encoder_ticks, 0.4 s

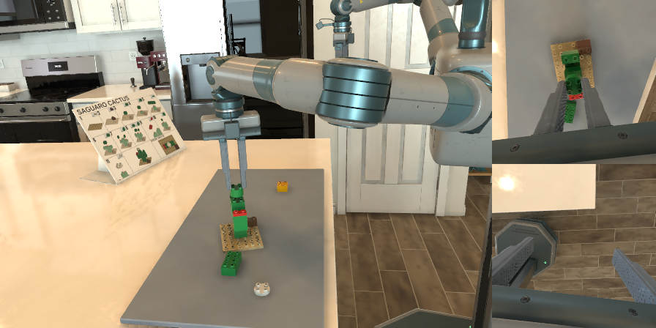R joints -12 127 23 116 -54 81 -145, 447 -403 277, 0 0 -100, 0 -100 0, 128. L joints 119 62 -113 101 -76 90 -25, 568 426 160, 0 -1 -100, -89 -47 0, 24. Torso joints 712. Base. Camera 199 1246 537, 36 -87 -35, -93 -36 -7
1914,3490,2315,3373,1433,2974,400,128,3397,2754,765,3202,1178,3072,1758,24,712,0,0,2048

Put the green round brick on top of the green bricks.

1914,3490,2315,3373,1433,2974,400,128,3391,2756,764,3207,1173,3065,1759,0,712,0,0,2048
